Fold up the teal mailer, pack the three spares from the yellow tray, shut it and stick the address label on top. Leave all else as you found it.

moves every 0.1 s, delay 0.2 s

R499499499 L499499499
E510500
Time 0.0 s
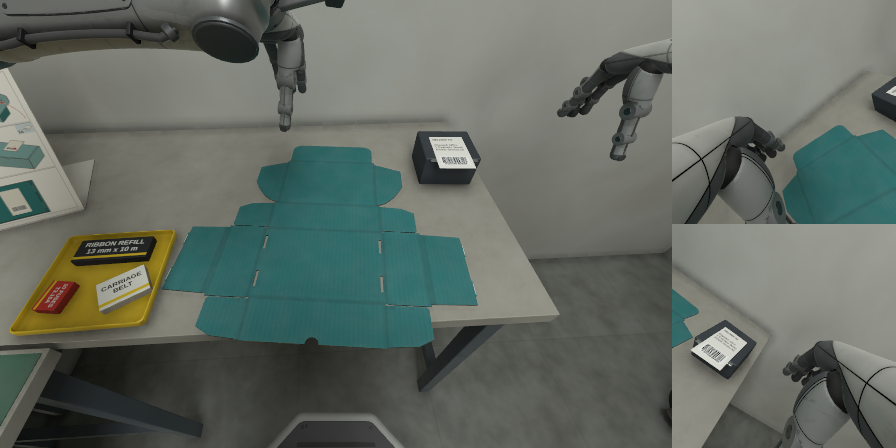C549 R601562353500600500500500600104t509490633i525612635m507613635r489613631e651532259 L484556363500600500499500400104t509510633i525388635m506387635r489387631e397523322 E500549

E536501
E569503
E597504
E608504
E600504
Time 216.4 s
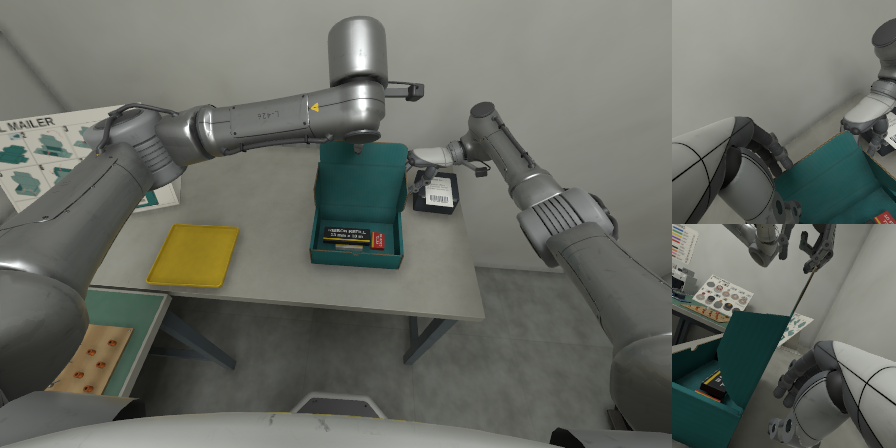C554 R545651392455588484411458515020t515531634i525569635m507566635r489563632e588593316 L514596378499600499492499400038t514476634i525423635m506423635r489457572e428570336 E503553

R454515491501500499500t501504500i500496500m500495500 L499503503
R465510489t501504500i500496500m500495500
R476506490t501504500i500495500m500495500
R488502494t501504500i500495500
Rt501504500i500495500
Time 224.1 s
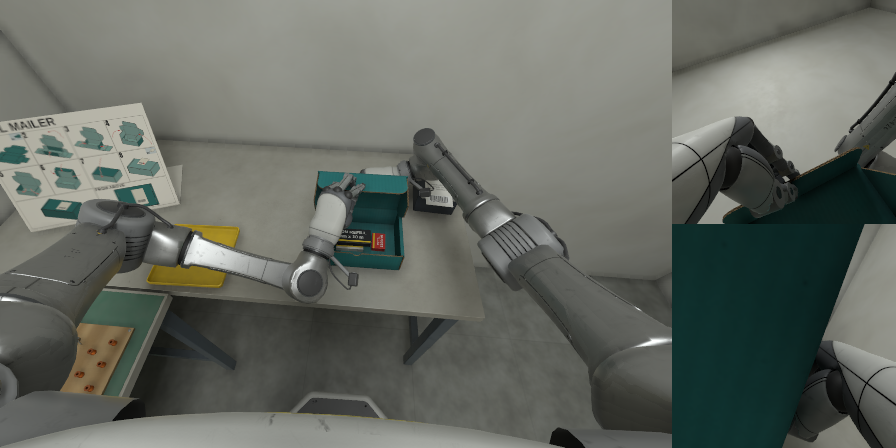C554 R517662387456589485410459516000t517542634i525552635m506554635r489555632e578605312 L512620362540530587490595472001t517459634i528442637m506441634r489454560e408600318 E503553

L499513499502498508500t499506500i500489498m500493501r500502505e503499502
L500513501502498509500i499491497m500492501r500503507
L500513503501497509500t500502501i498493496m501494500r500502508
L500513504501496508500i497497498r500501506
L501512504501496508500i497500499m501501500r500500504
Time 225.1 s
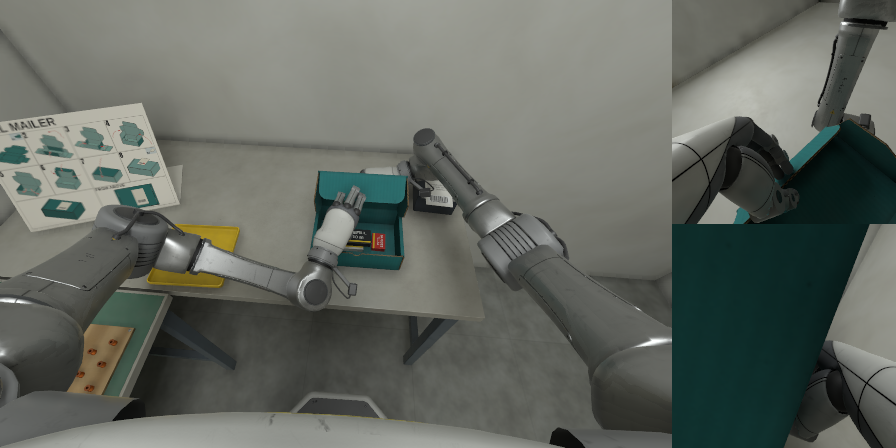C554 R517662387457589485410459516000t517542634i525552635m506554635r489555632e578605312 L512633363522534591468591474018t516464634i524431634m508428636r489457571e412603317 E503553

L500497500494496500500i500504500e502499502
L499492496492498497500i500504500m500501500
L499490494491499495500m500499501
L500489494490498494500i500504499
L500488493490498495500
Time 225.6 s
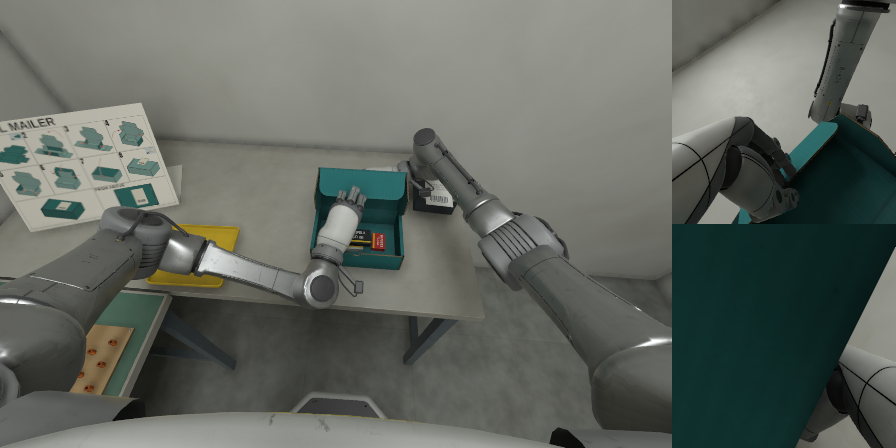C554 R517662387456589485410459516000t517542634i525552635m506554635r489555632e578605312 L511632363517542589469588464012t516464634i526434636m507436634r489457571e414604317 E503553

L500488492490497495500
L500488492490495496500
L501487492489494497500e507503500
L502487491489493497500i500500499e509503501
L502488489488493497500i500498500e512507499
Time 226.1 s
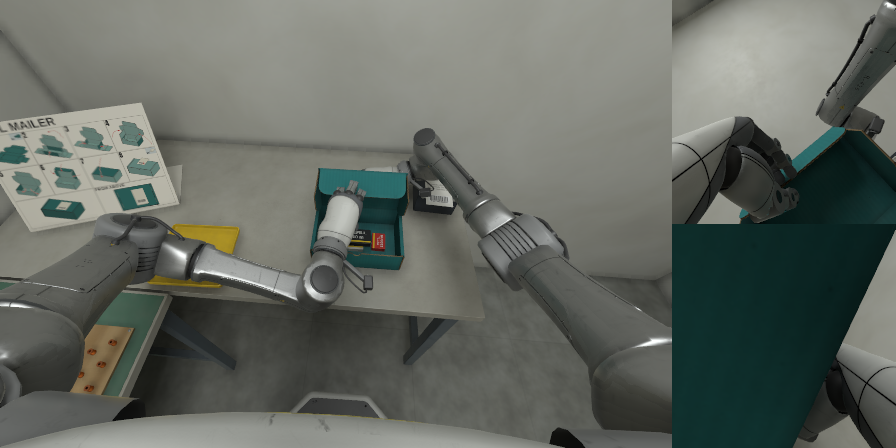C554 R517662387456589485410459516000t517542634i525552635m506554635r489555632e578605312 L512627359516558580480581445011t516464634i526437635m507434635r489457571e412606315 E503553

L501491486486492499500e514510498
L500494483486492500500e517511497
L501496482486492501500e518511496
Ri501503500 L501497486489494501500e516508497
L500498493495497501500
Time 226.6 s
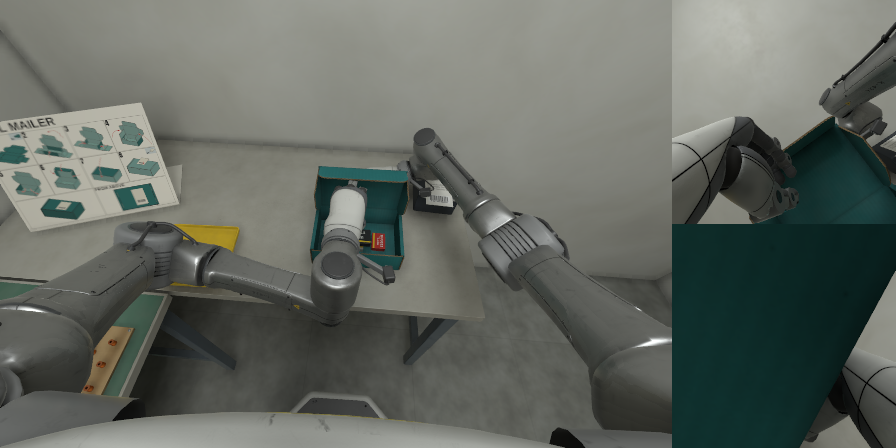C554 R517662387456589485410459516000t517542634i525552635m506554635r489555632e578605312 L512623352508576564492565424012t516464634i526436635m507435635r489457571e419610314 E503553

hold
hold
Ri500503500 L500499499500500500500
Ri500503500
L500496500497500500500t499504500i500496500m500497500
L501488502491500501500t499507500i500493500m500493500
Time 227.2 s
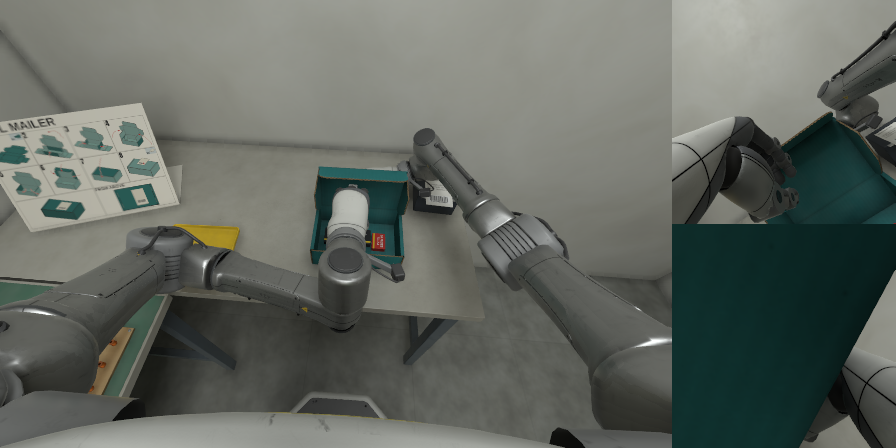C554 R517662387456589485410459516000t517542634i525552635m506554635r489555632e578605312 L512623349504581559494559419012t516464634i526436635m507435635r489457571e423612313 E503553

L502479506486500501500t499509500i500491500m500491500
L503472509481500501500e513486515
L504470515477501502500e516481519
L503472524476501502500e517479519
L503478535476500502500e517477518
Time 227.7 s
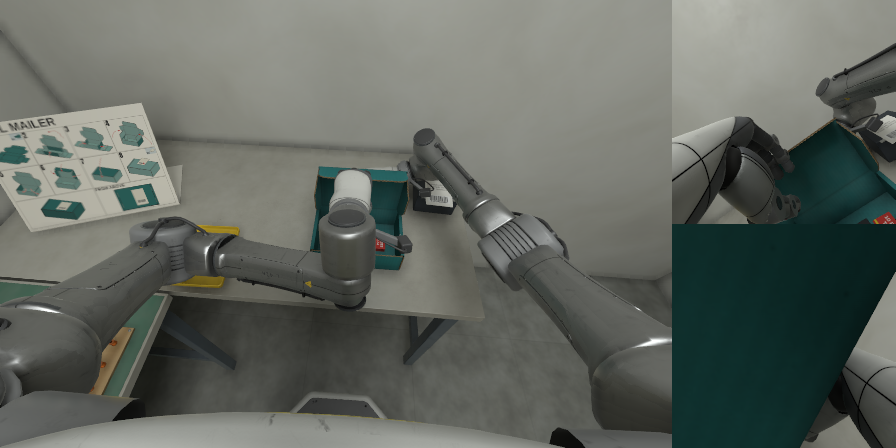C554 R517662387456589485410459516000t517542634i525552635m506554635r489555632e578605312 L512616351503591540493541409029t515472634i526427635m507426635r489457571e427609317 E503553

L504488548476500502500e517474518
L505498551479500501500e516475517
L504505545484500500500
L502511532491500500500
L501517514497500500500
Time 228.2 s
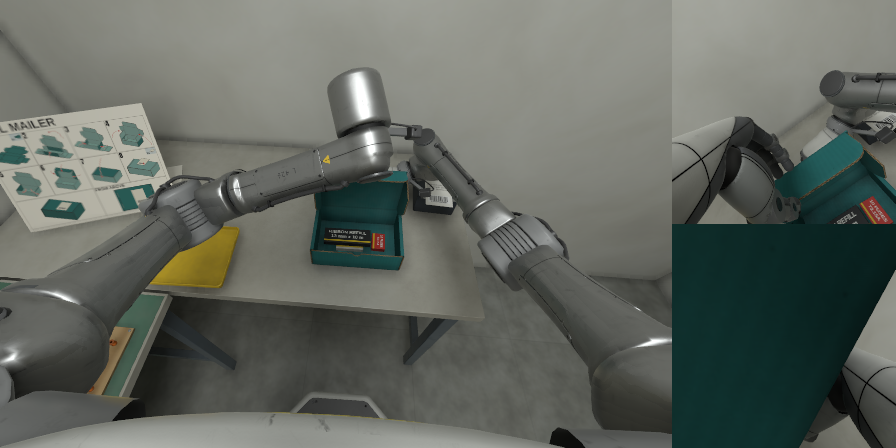C554 R517662387456589485410459516000t517542634i525552635m506554635r489555632e578605312 L515607371499600496492496400031t515473634i526426635m507426635r489457571e437596327 E503553

L499519501
L498516495
L498513492
L498512490500500500500
Ri501503500 L498512488
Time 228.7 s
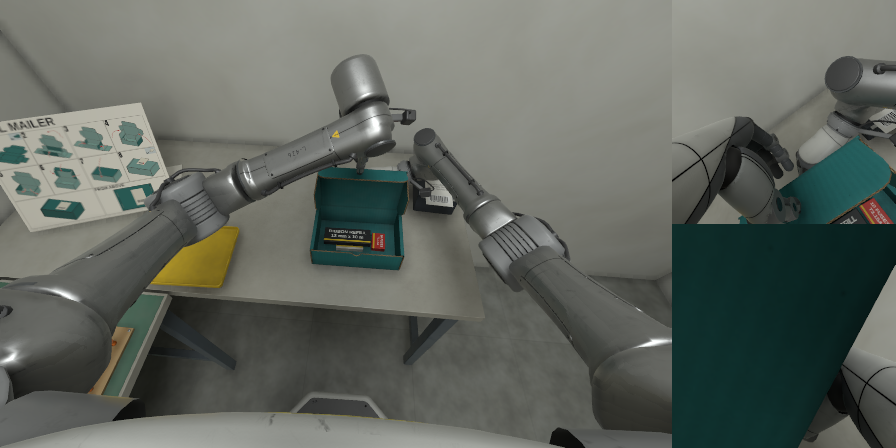C554 R517662387456589485410459516000t517542634i525552635m506554635r489555632e578605311 L516615378499599486492486401031t515473634i526426635m507426635r489457571e438596327 E503553

Ri501503500 L499511487
Ri501503500 L499509487
Ri501503500 L499509485503500500500
Ri501503500 L499508485506500500500
Ri501503500 L499507486507500499500
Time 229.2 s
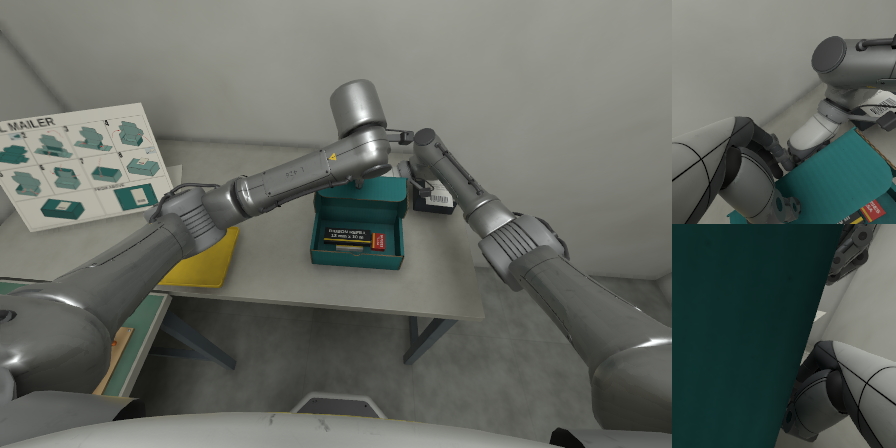C554 R517662387456589485410459516000t517542634i525552635m506554635r489555632e578605311 L515621372499599486492486401031t515473634i526426635m507426635r489457571e437601324 E503553

Ri501503500 L499506487508500499500
L498506487509500499500t500501500
L498506487510500500500e491507493
Ri500503500 L499506488509500500500e491506494
Ri500503500 L499507488509500499500
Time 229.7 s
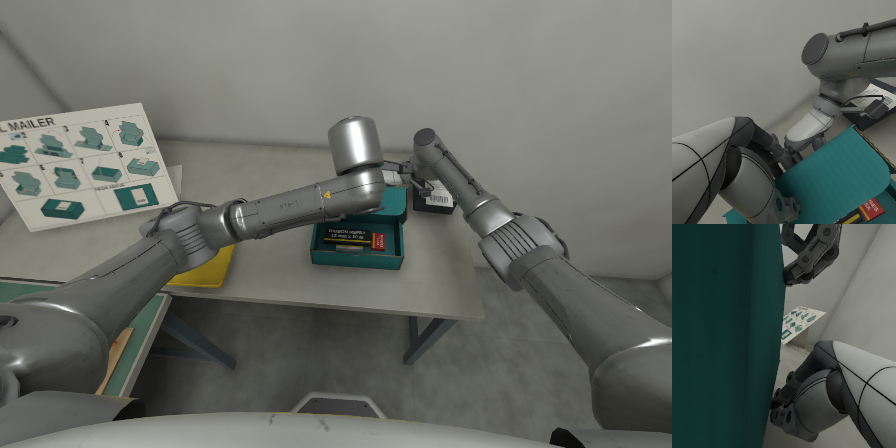C554 R517662387456589485410459516000t517542634i525552635m506554635r489555632e578605312 L515624366501600500492500400031t515473634i526426635m507425635r489457571e432607319 E503553

L499508488510500499500
L499508488511500499500
Ri501502500 L499509488511500499500t500500501
L499510488511500499500
L498510489511500500500
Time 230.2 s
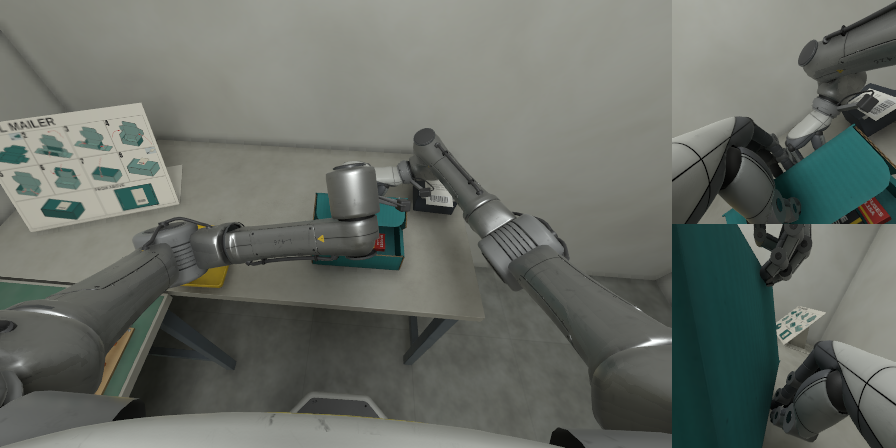C554 R517662387456589485410459516000t517542634i525552635m506554635r489555632e578605312 L514628361502598519492519402032t515474634i526425635m507425635r489457571e428612315 E503553

Ri501503500 L499510489511500500500
L499511489511500499500e493506492
L499511490511500499500
Ri500503500 L499511491511500499500
Ri500503500 L499511493510500499500t500500499
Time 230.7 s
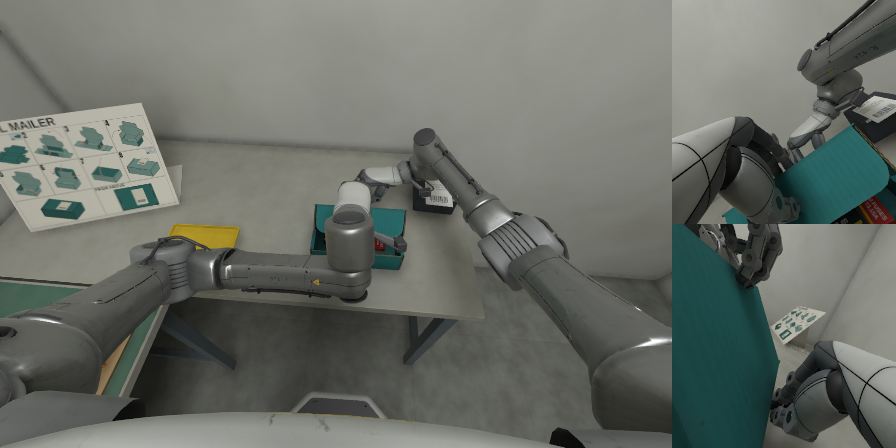C554 R517662387456589485410459516000t517542634i525552635m506554635r489555632e578605312 L514633356503592539492539408032t515473635i526425635m507425635r489457571e424617310 E503553

L499511494510500499500
L499512494511500499500
L500512495511500499500
L499512495510500500500e498503496
L499511495509500500500e499502497
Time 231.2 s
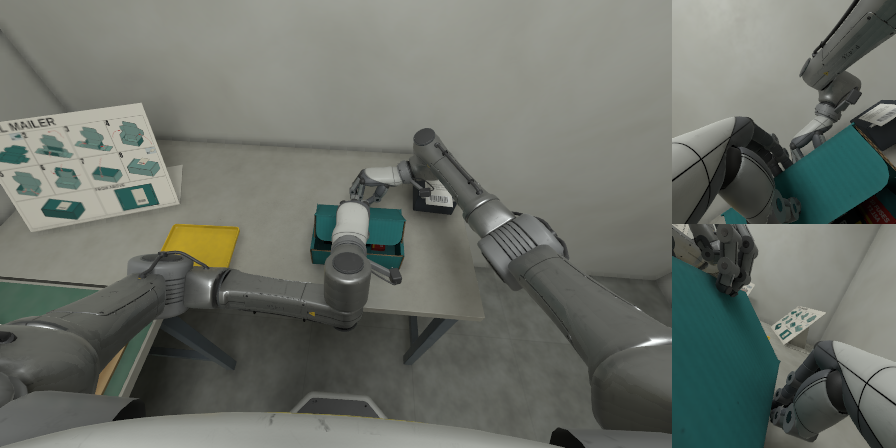C554 R517662387456589485410459516000t517542634i524552635m506554635r489555632e578605312 L514638352505583556493556417032t515473634i526425635m507425635r489457571e422621305 E503553

L499511495509500499500e499504495
L499512495509500499500t500499500i500501500m500501500e500505494
L499513494508500500500t500494499i499503499m500503499r500500497e501504495
L499514493506500500500t500494499
L500512494504500500500t500495499i499503499m500504499r500500497
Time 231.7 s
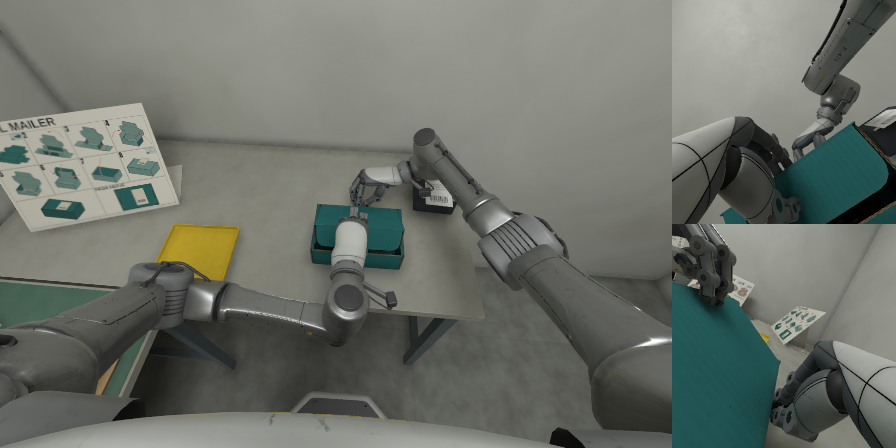C554 R517662387456589485410459516000t517542634i524552635m506554635r489555632e578605312 L513644350506572569494569428032t515473634i526425635m507425635r489457571e422623301 E503553

L500506497t500495499r500500497
Ri501503500 L500502499501500500500t500496499i500503500r500500497
Ri501503500 Lt500496499m500503499r500500497
Ri501503500 Lt500496500r500499497
Ri501503500 Lt499497500i500502500m500502500
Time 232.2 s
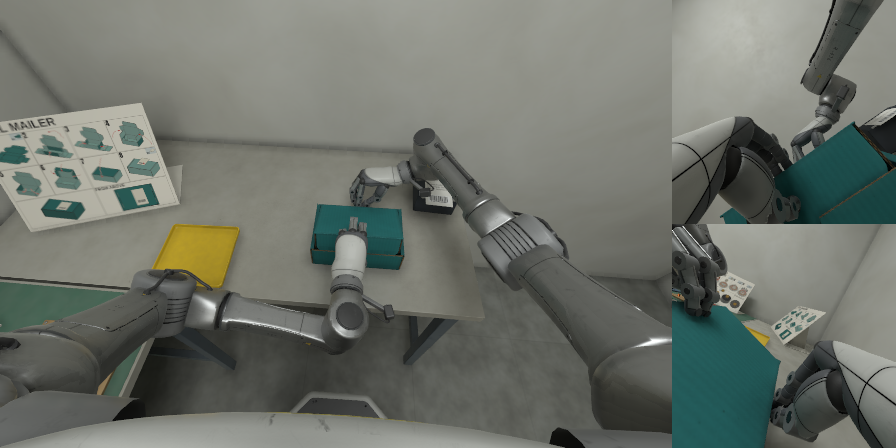C554 R517662387456589485410459516000t517542634i524552635m506554635r489555632e578605312 L513648348506567574494574433029t515472633i525426635m507426635r489457566e422625299 E503553

Ri501503500 L500502498494500500500t499498500i500501500m500501500r500499499
Ri501503500 L499505496486500501500t499499500
Ri501503500 L499507496482500501500t499500500i500500499r500500502e497499501
Ri501503500 L499508496480500501500t500502500i500499500m500499500r500501508e499498502
Ri501503500 L500508496480500502500r500501506e500499501
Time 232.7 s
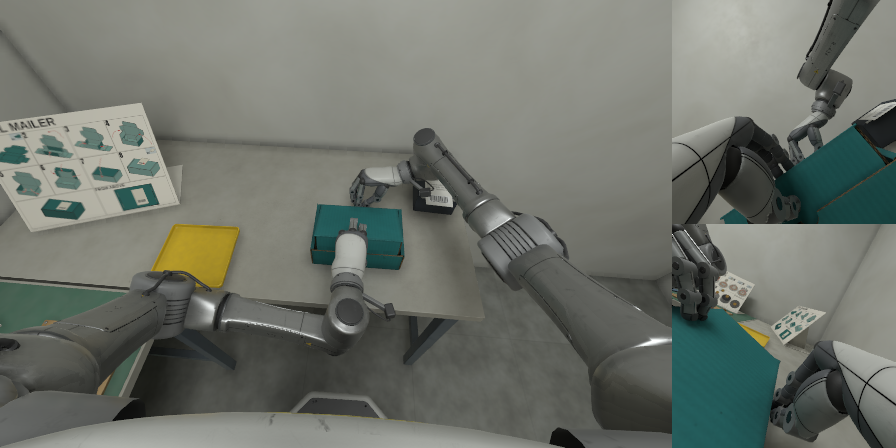C554 R517662387456589485410459516000t517542634i525552635m506554635r489555632e578605312 L513650347505574567494567426028t515471634i526427635m507427635r489456564e422626298 E503553

Ri501503500 L500509496481500502500m500499500r500501505e501499501
L500508498484500501500e501499502
L500507499488500501500r500500501e501499502
Ri500503500 L500507499492500501500e501499502
Ri500503500 L500506499494500500500
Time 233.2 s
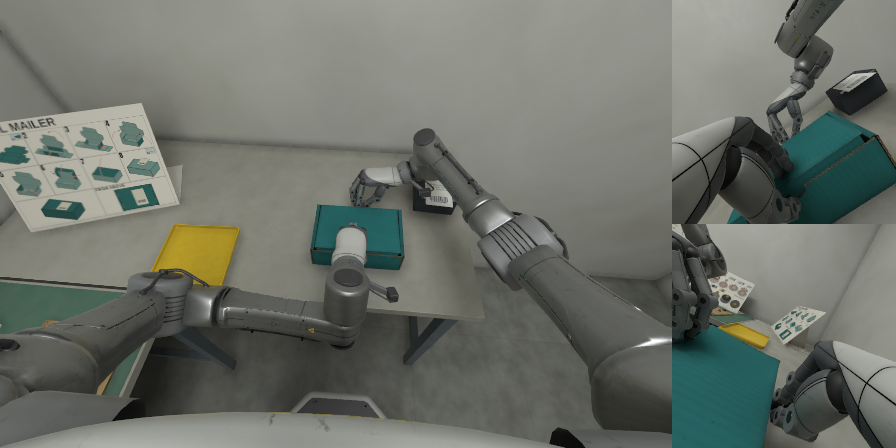C554 R517662387456589485410459516000t517542634i525552635m506554635r489555632e578605312 L513656344503593537492537407032t515473634i526426635m507424635r489457571e422625299 E503553

L499503499496500500500m499503500
L499501499
hold
Lm500504500
R500498499i502505501 L499501499
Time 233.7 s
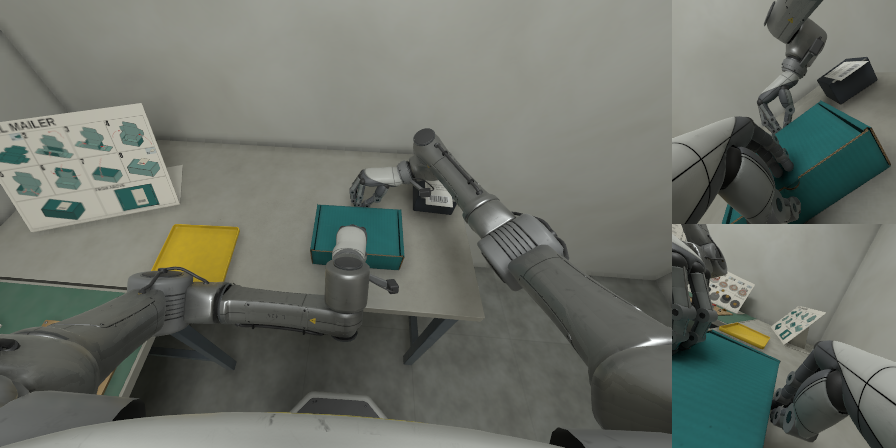C554 R517662387456589485410459516000t517542634i525552635m506554635r489555632e578605312 L513658344502596527492527404032t515473634i526425635m507423635r489457571e422625299 E503553

R511494502t500499499i502506501m500503500r500503500 L498492499500501500500
R526489505t499492500i502513501m501511500r500509500 L496481500500502500500m500504499
R541482505t498486500i501519501m500513500r500510499 L489477506500508500500m500500499
R550476504t498487500i501517500m500514500r500513500 L480480510499516501500m500499500e459473515
R554471500t499492500i499511499m500510500r500510500 L472483513499521501500m500498500e446463515
R553468495t500498500i499504499e535484496 L469486514498523501500e442457510
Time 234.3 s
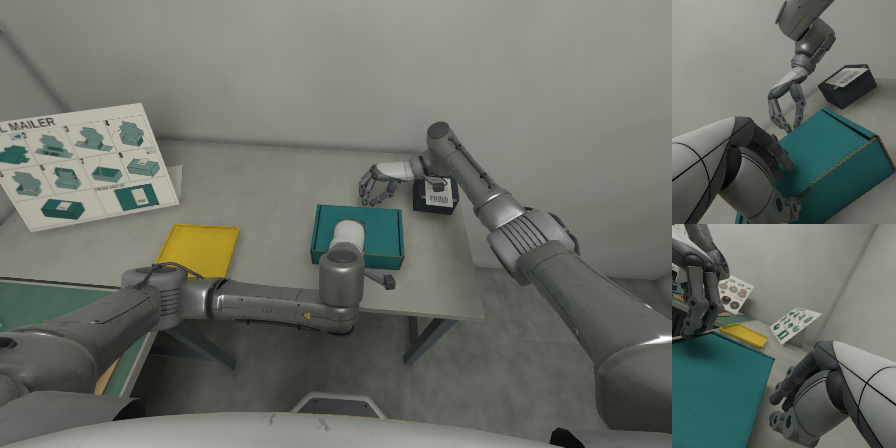C554 R528658389456589485410459516012t516535633i526563636m507563635r489563631e583602313 L511652345504596527486527405030t515473634i526426635m507427635r489457571e418622301 E503553

R553466491t500500501i499500500 L468486514498524501500m500499500e444452506
R552464489500501500500i500499500 L468486515499524501500e447448504
R546470485500508500500 L468487515498524501500
R537477482501516499500t500501500 L469486515498524501500
R522486480503522499500i499500500 L469486515498524501500
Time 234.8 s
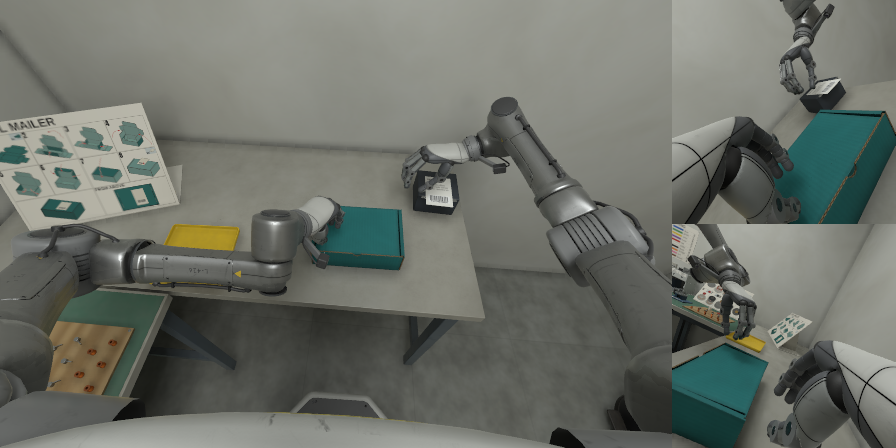C554 R558640387457589486410459517029t515528634i525573636m507573635r489573631e604596307 L495644353511597521447524419031t515473634i526426635m507425635r489457571e389599306 E503553

R509494480503525499500t500501500 L468486515498524501500
R502499481503526499500 L468486515498524500500
R500500483504526498500 L468487516498524501500
R499500484504524499500 L472488515498521501500
R500500484504522500500 L477489513498517500500
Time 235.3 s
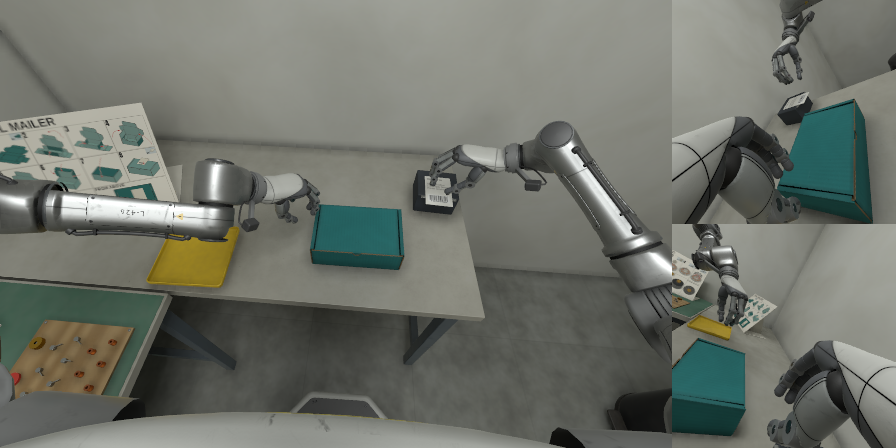C554 R569634379458591507422461549028t515529634i525573636m507573635r489573631e626604280 L479638361516598511416520450031t515473634i526426635m507425635r489457571e373566309 E503553

R500500484504522499500 L480490512499514501500
R499500484504523498500 L481490511500512502500e542443523
R497500483504525498500 L486493507499509502500e532467516
R497500483504526498500 L492497502e518485509
R498499484504526498500 Le509495505
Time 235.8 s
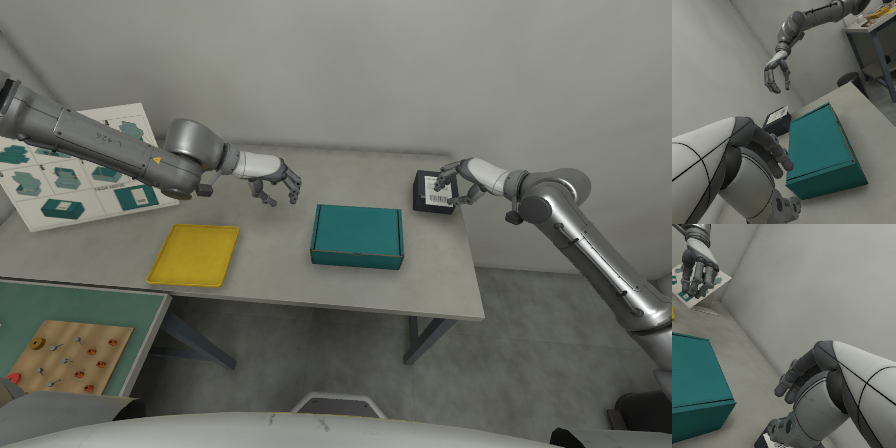C554 R569634371470591529449459575028t515529634i524573636m507573635r489573631e628614257 L467632367518598505404519479031t515473634i526426635m507425635r489457571e386527320 E503553

R499500484504527498500 L498500499
R499501484504527498500
R499501484504527497500
R500507490505525497500
R502520502510519498500e450514483
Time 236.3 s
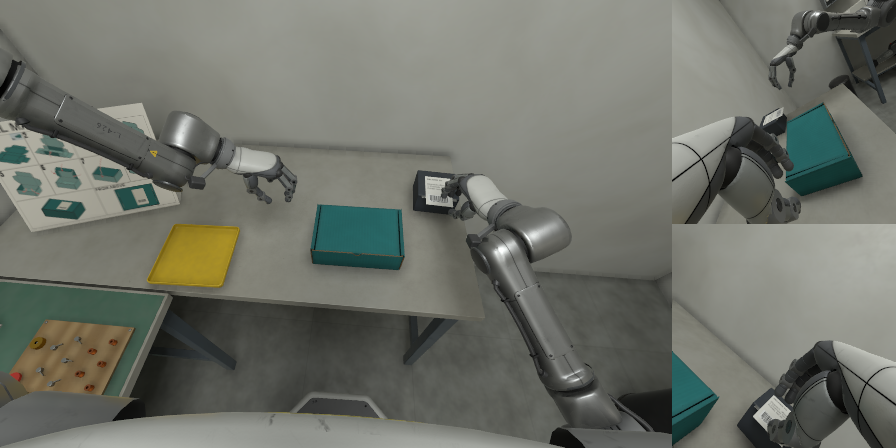C554 R570633364491588546489453588027t515529634i524573636m507573635r489573631e599638242 L466632368517598503403518482031t515473634i526426635m507425635r489457571e391523322 E503553

R503529512513512497500e472507485
R502529516511505497500e485503492
R501522513508501498500e491501498
R500511506e496501500
hold
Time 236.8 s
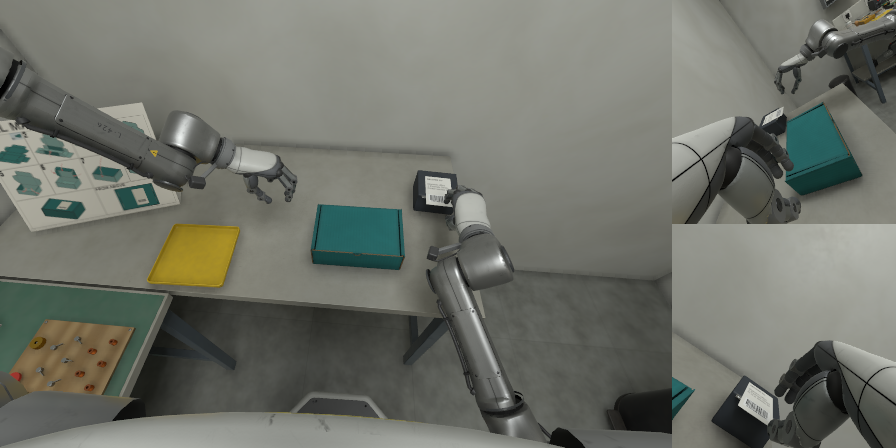C554 R573643366509579560512439578027t515529634i524573636m507573635r489573631e577646234 L466632368517598503403518482031t515473634i526426635m507425635r489457571e391523322 E503553

hold
R500500499
R501504502502500500500e498500502
R502513510507500500500e491501503
R503520517509500499500e481502507
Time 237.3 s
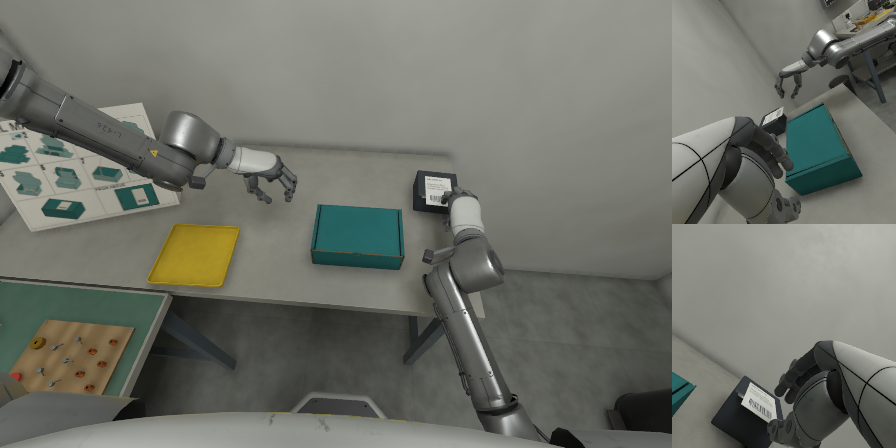C554 R573645368510577563512436576027t515529634i524573636m507573635r489573631e576646234 L466632368517598503403518482031t515473634i526426635m507425635r489457571e391523322 E503553

R503521522508499499500e469503515
R503519523506499499500e460502521
R503514521504500500500e466500523
R502509518
R503506515
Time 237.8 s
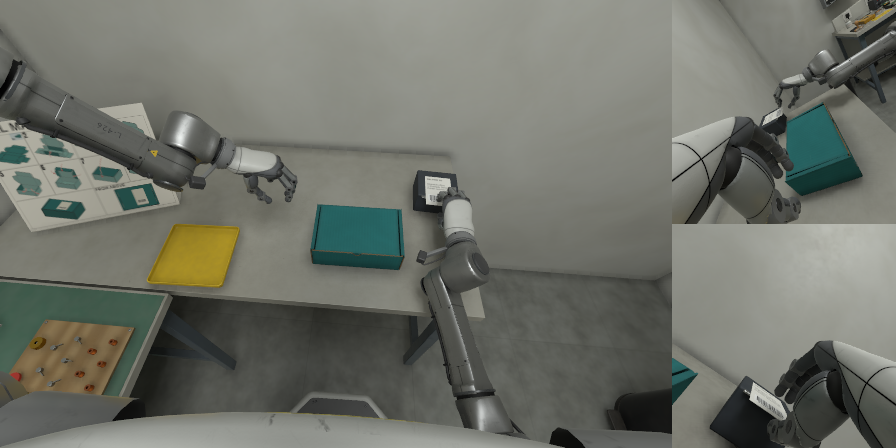C554 R574655378511568572510427567027t515529634i524573636m507573635r489573631e564647239 L466632368517598503403517482031t515473634i526426635m507425635r489457571e391523322 E503553

R503503511
R502501505
hold
hold
hold
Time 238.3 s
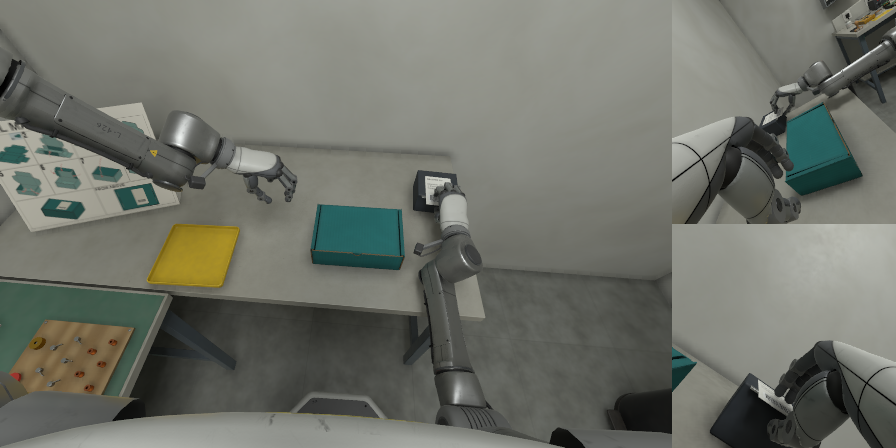C554 R575658386511567573510426566027t515529634i524573636m507573635r489573631e556646247 L466632368517598503403517482031t515473634i526426635m507425635r489457571e391523322 E503553

hold
hold
R501499500
hold
R501499499
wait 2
Rt500503500i500496500m500498500r500497500
Rt501505500i500494499m500496500r500495500
Ri500494499r500495500
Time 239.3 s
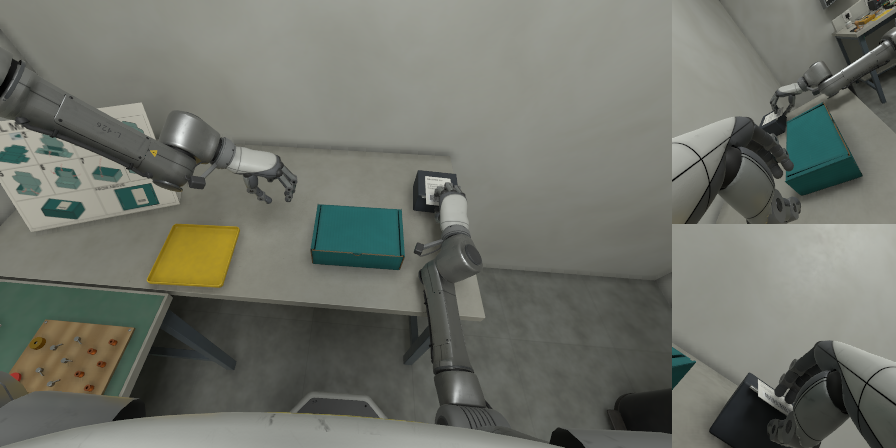C554 R575658386511567573510426566027t515529634i524573636m507573635r489573631e556646248 L466632368517598503403518482031t515473634i526426635m507425635r489457571e391523322 E503553

Rt501504500i500495500m500496500r500495500
Rt501504500m500496500r500495500
Ri500496500m500496500r500495500
Rt501504500i500495500m500496500r500495500
Rt501504500i500495500m500496500r500495500
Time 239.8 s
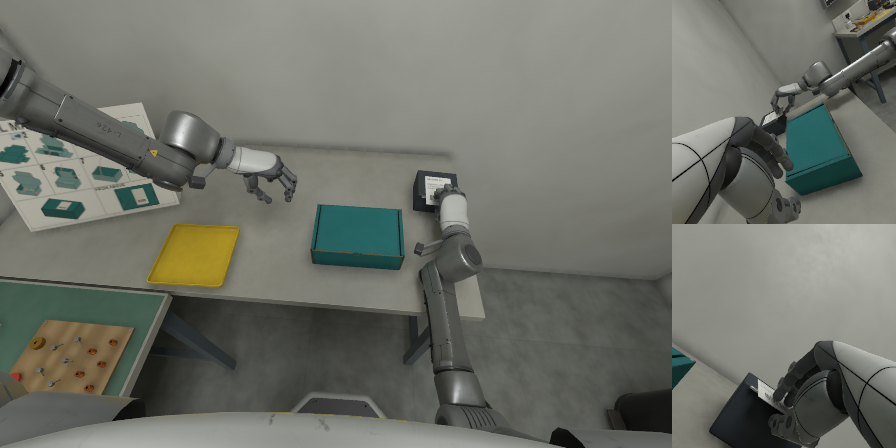C554 R575658386511567573510426566015t516535634i525565635m507567635r489566631e556646248 L466632368517598503403518482031t515473634i526426635m507425635r489457571e391523322 E503553

Ri501500500m500496500r500495500
Rt500499500i500501499m500495500r500495500
Rt500504499i499496499m500499500r500497500
Rt501507498i499494499m500499499r500498499
R501501499500500500500t501508498r500498499
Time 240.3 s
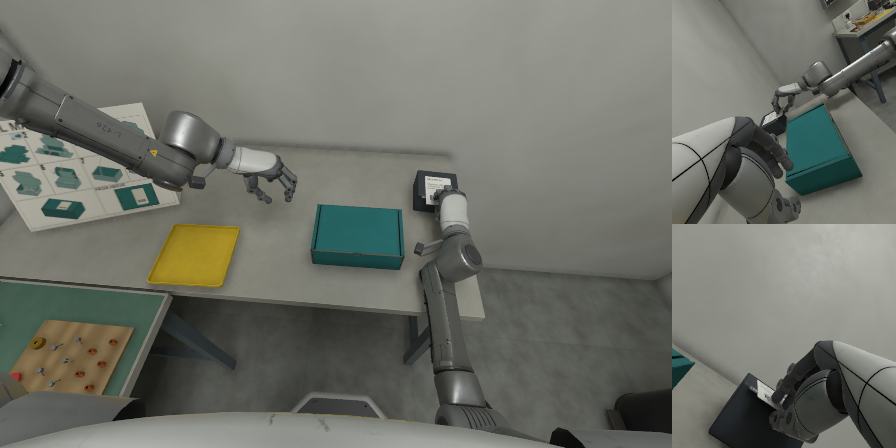C554 R575658386511567574510426566009t516538635i525562635m507563636r489558632e556646248 L466632368517598503403518482031t515473634i526426635m507425635r489457571e391523322 E503553

Rt501508498i500495499m500498499r500497499
Rt501508498i499494498m500497499
Rt500508498
R501501500t500508498i499493498r500496498
R501498500500500500500t500509497i499493497
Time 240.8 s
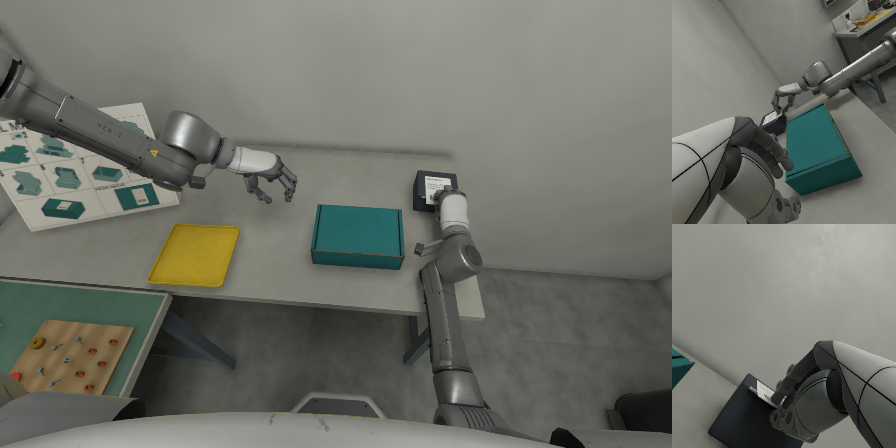C554 R575658386511567574510425566005t517540634i525560636m507562635r489558632e555646248 L466632368517598503403518482031t515473634i526426635m507425635r489457571e391523322 E503553

R501492498t501510497i499492497e517500499
R501484497501500500500t501511496i498491497m500497499e528501496
R500477495503500500500t500510497e528501495
R500469491504500500500t500509497i498491497
R500461489504500499500t499508497i499493497m499497499
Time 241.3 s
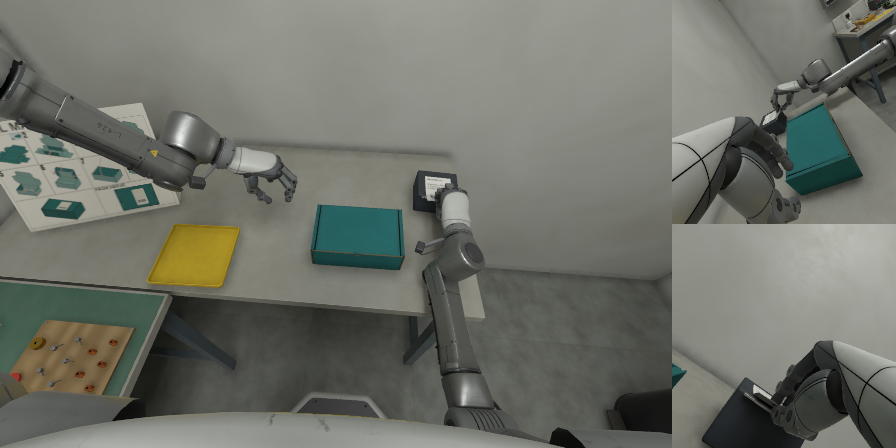C554 R575654386511566574510425565000t518544633i525558635m507560634r489555631e561646246 L466632368517598503403517482031t515473634i526426635m507425635r489457571e391523322 E503553

R496457486t499508497i499492497e546494496
R488457479t499508497e545492495
R477466475500499500500t499509497e520496492
R462483475502498500500t499509497e491503488
R451496476505498500500t499509497m500497498e483505487 L505500499501501501500
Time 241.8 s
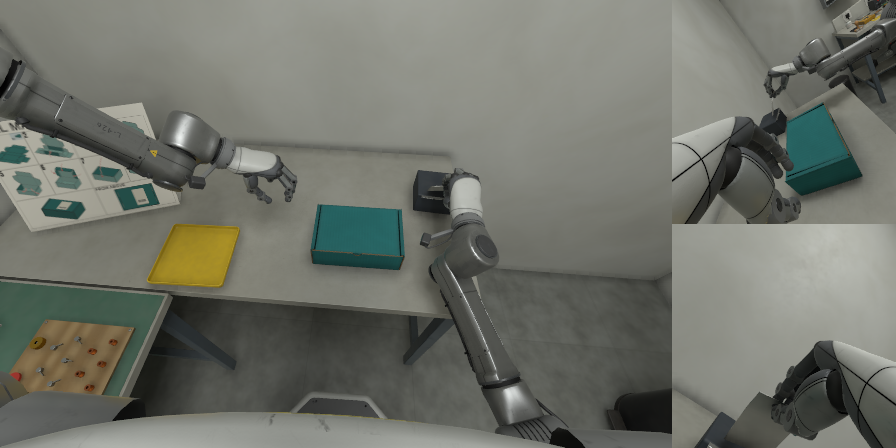C554 R572634379512562577509422562000t518545633i524556635m506559635r489555630e582644242 L466632368517598503403517482031t515473634i526426635m507425635r489457571e391523322 E503553

R446502478506498499500t499509497e491503491 L517500501500504503500
R446505479507498499500t498509497e495501495 L533501504500507505500
R449506480507498500500t498509497e495501498 L547502506500510507500
R450506480506498500500t498509497e500500505 L552503506500511508500
R453505480505498500500t498508497e498500507 L550501506500511507500e564495520
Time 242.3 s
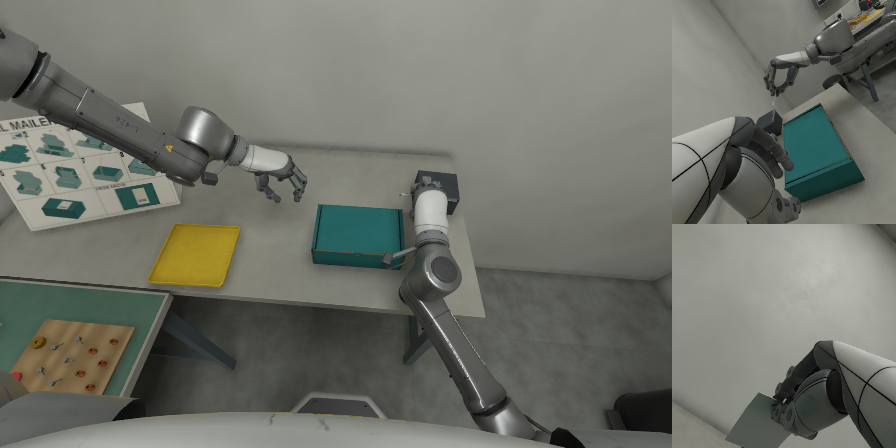C553 R547630367511556582507417555000t518545633i524556635m506559634r489555630e579645236 L473633369514599502402514488031t515473634i526426635m507425635r489457571e400522327 E503553

R459503483505497499500t498508497e494501506 L544501504500510506500e552502514
R467502487t498508497e498500510 L532501502501507505500e537505509
R478502492502499500500t497508497e502499512 L521500501501505503500e524505505
R490501496t497508497e502499508 L510499500
Rt497508497e501499504
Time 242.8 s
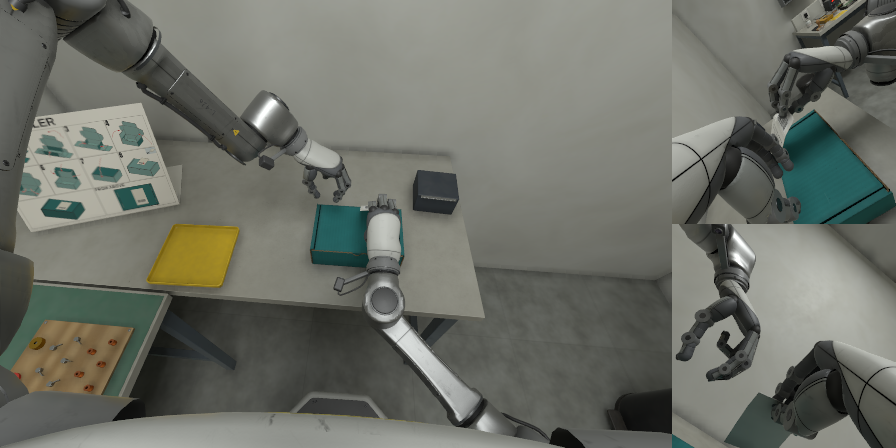C554 R523632357508548587505412547000t518545633i524556635m506559634r489555630e576646238 L496634372501600500400501507031t515473634i526426635m507425635r489457571e429519336 E503553

Rt497508497m500496499
Rt497508497
Rt497508497
Rt497509497
Rt497509497 L500500500
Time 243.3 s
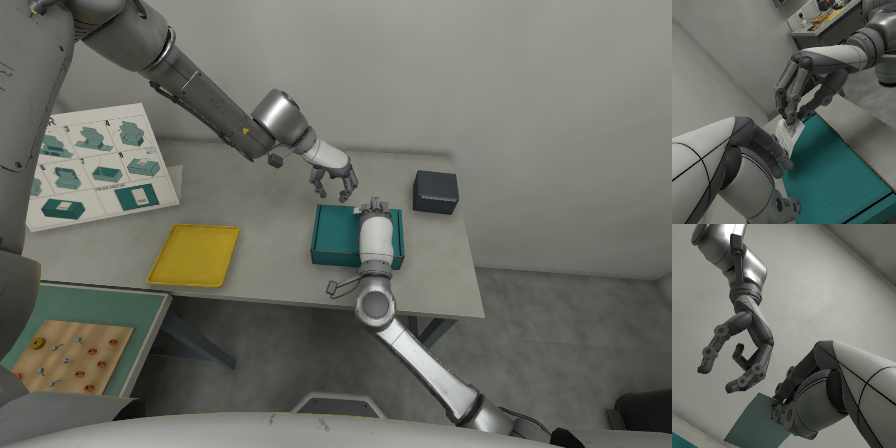C554 R520633357508547588505412547000t518544633i524556635m506559634r489555630e576645240 L499634372500600501400500509031t515473634i526426635m507425635r489457571e432520337 E503553

Rt496509497
Rt496509497
Rt496509497
Rt496509497
R500500499t496509497i499492497
R500507501501500500500t496509497m500496498
R500516502502500500500t495509497
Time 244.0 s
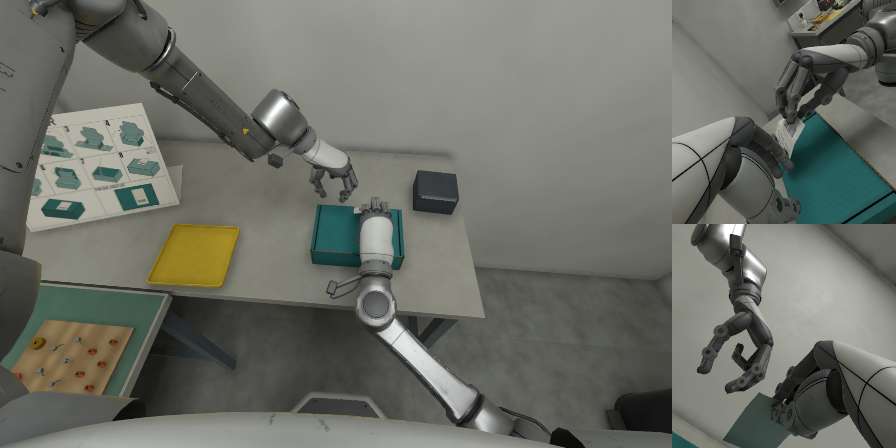C554 R520633357508547588505412547000t518544633i524556635m506559635r489555630e576645240 L499635373500600501400500509031t515473634i526426635m507425635r489457571e432520337 E503553

R501519501t496509497
R501518498t496509497
R500515495499500500500t496510496
R499513493497500500500t496510496
R499512492495500500500t496510497
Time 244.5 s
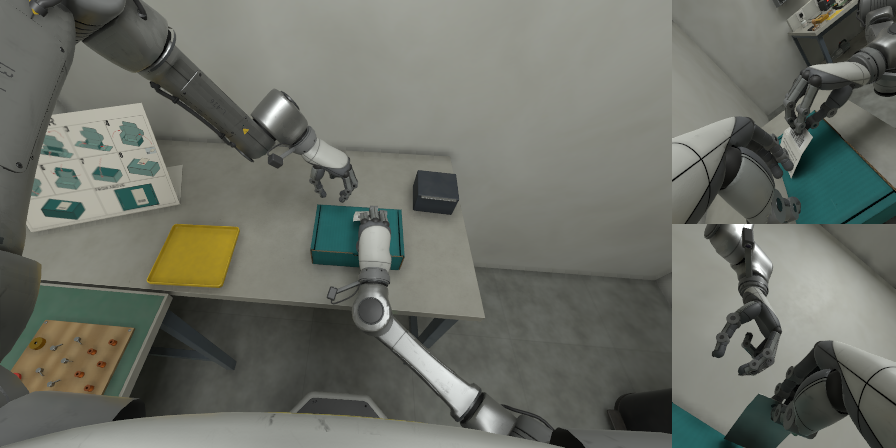C554 R520641357508546589505411545000t518544634i525555635m506559635r489555630e578645241 L499635373500600500400500509031t515473634i526426635m507425635r489457571e431520337 E503553

R499512492494500500500t496509497
R499510493494500501500t496510497 L510504498
R499509494495500501500t496510496 L524511497
R500509495495500500500t496510496m500495498 L537518496
R501508496495500500500t496510497 L544522495500500500500
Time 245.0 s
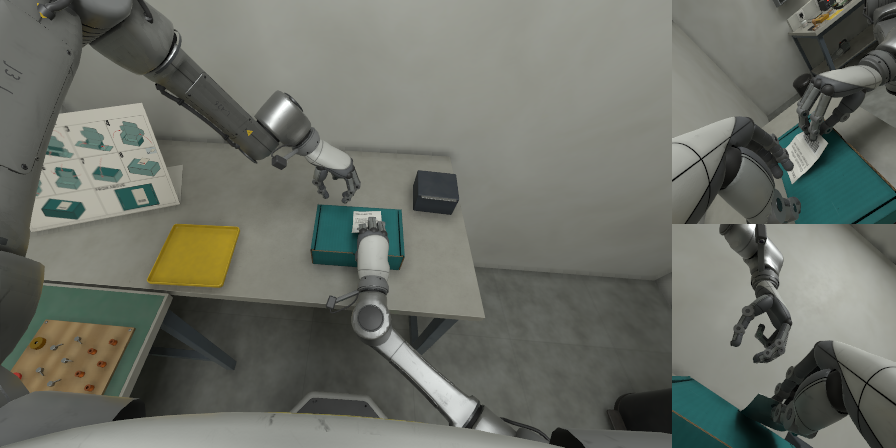C554 R520648354508554584506416553000t518544634i525555635m506559635r489555630e577646237 L502636373500600500400500509031t515473634i526426635m507425635r489457571e433521337 E503553

R501505497t496510497 L537527495
R500501498499500500500t496510497 L526530495
Rt496510496 L514527496
Rt496510496 L505520498
Rt496510496 L501513499
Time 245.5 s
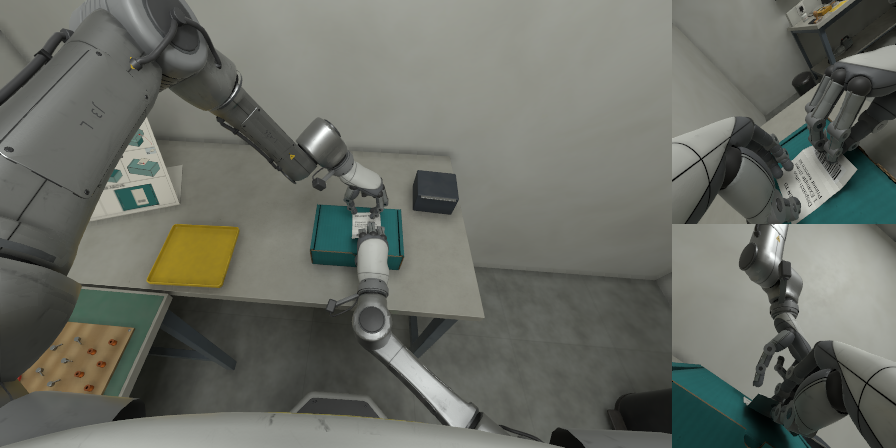C554 R520652352508558581506419558000t518544634i525555635m507558635r489555630e575646234 L520651370499600500400499509031t515473634i526426635m507425635r489457571e446535340 E503553

Rt496510496 L501509498
Rt496510496 L500505498500500500500
Rt496511496m500498498
Rt496511496 L499504499i500498501m500499501
Rt496511496 Lt500500501
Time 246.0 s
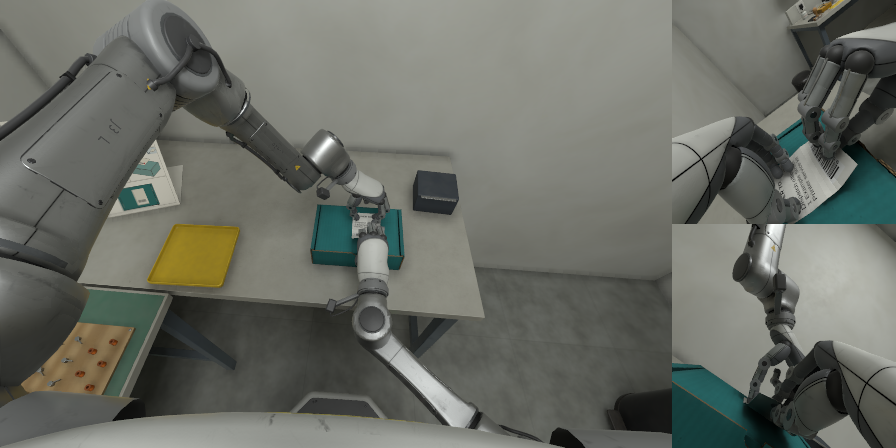C553 R520652352508558581506419558000t517544634i525556635m507557634r489555630e575646234 L521655371500600500400500509031t515473634i525427635m507426635r489457571e448542341 E503553

Rt496510496 Li500497501
Rt496510496i498492497
Rt496510496
R499500500t496511497 Li501496500
Rt496511497
